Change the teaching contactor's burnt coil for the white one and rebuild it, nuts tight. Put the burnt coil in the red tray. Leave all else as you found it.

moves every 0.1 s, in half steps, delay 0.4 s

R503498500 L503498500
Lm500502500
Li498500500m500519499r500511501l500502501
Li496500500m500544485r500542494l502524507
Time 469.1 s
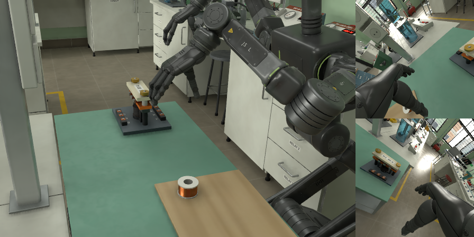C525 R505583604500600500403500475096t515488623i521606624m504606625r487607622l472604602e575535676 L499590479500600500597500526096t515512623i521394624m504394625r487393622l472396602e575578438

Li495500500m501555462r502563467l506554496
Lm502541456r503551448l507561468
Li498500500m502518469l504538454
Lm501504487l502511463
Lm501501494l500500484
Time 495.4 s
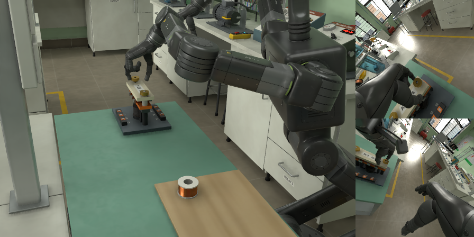C525 R504583606500600500400500500096t515488623i521606624m504606625r487607622l472604602e589535657 L468603556500600500600500493027t514481625i514422626m507456574r490460566l478461559e513564477

L524498518
L513498527i500499500
L501498530i500498500
L490498526i500496500
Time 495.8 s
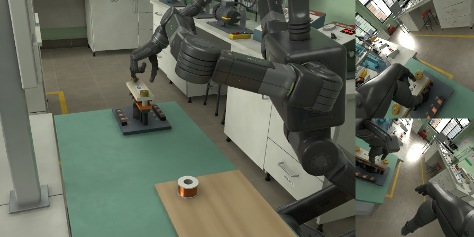C525 R504583606500600500400500500096t515488623i521606624m504606625r487607622l472604602e590535657 L473603553500600500600500494024t514481625i515427626m507456574r490460566l478461559e513563474

L486498522
L480498514i499493500
L478498507i499493500
L477498499
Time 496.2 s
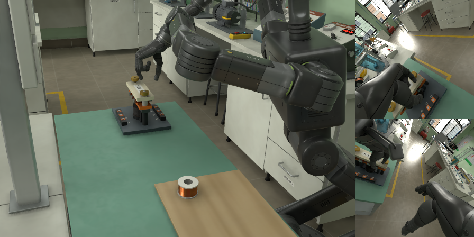C525 R504583606500600500400500500096t515488623i521606624m504606625r487607622l472604602e590535657 L476603559500600500600500493023t514481625i515430625m507456574r490460566l478461559e513563478

L477498493
L485498493
Li500502501
hold
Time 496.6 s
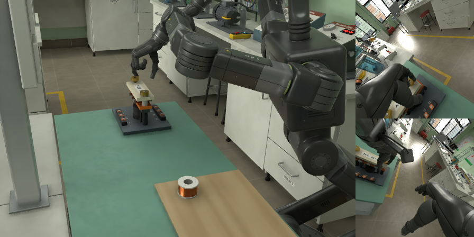C525 R504583606500600500400500500096t515488623i521606624m504606625r487607622l472604602e589535657 L471603563500600500600500493025t514481625i515425625m507456574r490460566l478461559e513564483

Li500503500
hold
L501496490
L498498477e500496482
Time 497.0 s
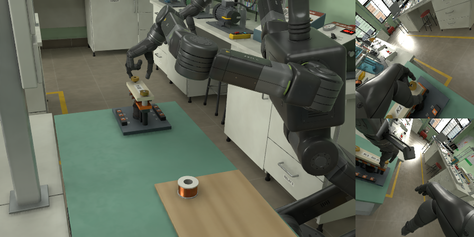C525 R504583606500600500400500500096t515488623i521606624m504606625r487607622l472604602e590535657 L468603562500600500600500493026t514481625i515423625m507456574r490460566l478461559e513564483

L499498467e501494472
L506498466
L515496471
L521498479i500504500
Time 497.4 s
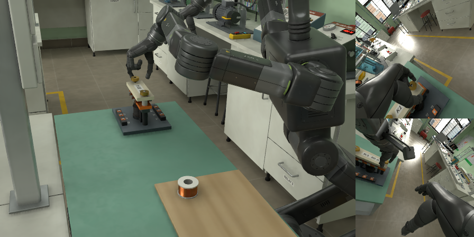C525 R504583606500600500400500500096t515488623i521606624m504606625r487607622l472604602e590535657 L468603561500600500600500493025t514481625i515425625m507456574r490460566l478461559e513564481

L525498487i501505500
L529498491
L527498500i501504500
L524498513
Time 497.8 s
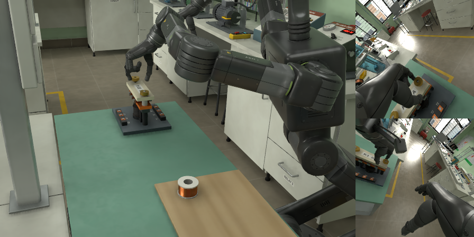C525 R504583606500600500400500500096t515488623i521606624m504606625r487607622l472604602e590535657 L468603555499600500600500493027t514481625i515423625m507456574r490460566l478461559e513564476

L517498523i500500499
L506498529i500499500
L496498529i500497500
L489498525i499495501
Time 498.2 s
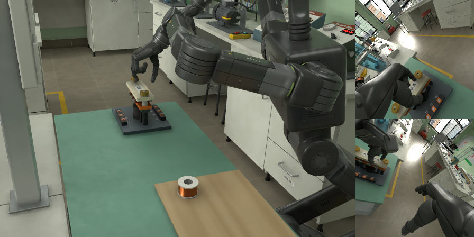C525 R504583606500600500400500500096t515488623i521606624m504606625r487607622l472604602e590535657 L474603554500600500600500493024t514481625i515428626m507456574r490460566l478461559e513563474

L484498518i499494501
L480498511i499493501
L476498503
L474498496i499496500
